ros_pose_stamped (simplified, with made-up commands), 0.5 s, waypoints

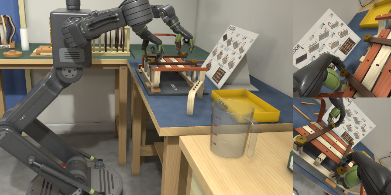R 372 -115 974, 0 0 -100, 100 8 0, 32, tips 15 23 124, 24 70 125, 6 71 125, -10 40 65, -21 40 59. L 572 52 975, 0 1 -100, -90 43 0, 33, tips 14 -23 124, 24 -71 126, 6 -70 125, -10 -40 63, -21 -39 58. Base. Camera 108 -1483 1264, 17 93 -33, 99 -17 4
right_pose: {position: {x: 0.3721, y: -0.1147, z: 0.9743}, orientation: {x: -0.678, y: -0.735, z: -0.001, w: 0.002}}
right_gripper: {position: 0.0324}
right_thumb: {thumb_x: 0.0151, thumb_y: 0.0231, thumb_z: 0.1242}
right_index: {index_x: 0.0239, index_y: 0.0704, index_z: 0.1252}
right_middle: {middle_x: 0.0062, middle_y: 0.0707, middle_z: 0.1255}
right_ring: {ring_x: -0.0096, ring_y: 0.0402, ring_z: 0.0653}
right_little: {little_x: -0.0214, little_y: 0.0398, little_z: 0.0586}
left_pose: {position: {x: 0.5723, y: 0.0518, z: 0.9747}, orientation: {x: -0.534, y: 0.845, z: 0.003, w: 0.003}}
left_gripper: {position: 0.0327}
left_thumb: {thumb_x: 0.0144, thumb_y: -0.0229, thumb_z: 0.1239}
left_index: {index_x: 0.0236, index_y: -0.0710, index_z: 0.1256}
left_middle: {middle_x: 0.0062, middle_y: -0.0702, middle_z: 0.1247}
left_ring: {ring_x: -0.0100, ring_y: -0.0400, ring_z: 0.0633}
left_little: {little_x: -0.0213, little_y: -0.0386, little_z: 0.0583}
base: {forward: 0.0000, left: 0.0000, turn_left: 0.000}

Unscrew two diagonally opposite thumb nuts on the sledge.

right_pose: {position: {x: 0.3732, y: -0.1130, z: 0.9746}, orientation: {x: -0.924, y: -0.381, z: 0.003, w: 0.002}}
right_gripper: {position: 0.0323}
right_thumb: {thumb_x: 0.0153, thumb_y: 0.0232, thumb_z: 0.1243}
right_index: {index_x: 0.0231, index_y: 0.0705, index_z: 0.1253}
right_middle: {middle_x: 0.0062, middle_y: 0.0705, middle_z: 0.1256}
right_ring: {ring_x: -0.0097, ring_y: 0.0407, ring_z: 0.0649}
right_little: {little_x: -0.0214, little_y: 0.0388, little_z: 0.0596}
left_pose: {position: {x: 0.5747, y: 0.0531, z: 0.9751}, orientation: {x: -0.135, y: 0.991, z: 0.003, w: 0.002}}
left_gripper: {position: 0.0334}
left_thumb: {thumb_x: 0.0145, thumb_y: -0.0233, thumb_z: 0.1240}
left_index: {index_x: 0.0236, index_y: -0.0705, index_z: 0.1252}
left_middle: {middle_x: 0.0062, middle_y: -0.0712, middle_z: 0.1257}
left_ring: {ring_x: -0.0100, ring_y: -0.0400, ring_z: 0.0662}
left_little: {little_x: -0.0213, little_y: -0.0386, little_z: 0.0598}
base: {forward: -0.0001, left: -0.0001, turn_left: 0.000}
